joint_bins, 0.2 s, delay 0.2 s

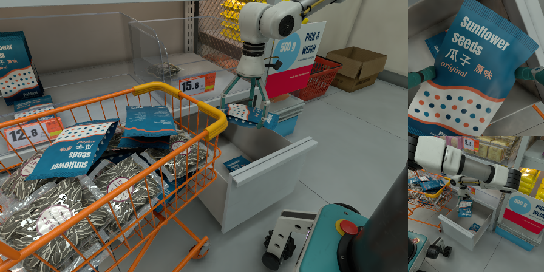R joints 66 67 -90 128 51 -70 -35, 449 -273 425, -4 1 -100, -23 97 2, 112, tips 0 -63 199, 53 32 199, -54 32 199. Torso joints 107. Base. Camera 175 374 835, 45 -68 -58, -82 -58 5

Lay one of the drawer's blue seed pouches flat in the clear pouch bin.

128 128 128 129 128 128 128 144 128 129 128 128 128 128 128 128 128 128 128 128 128
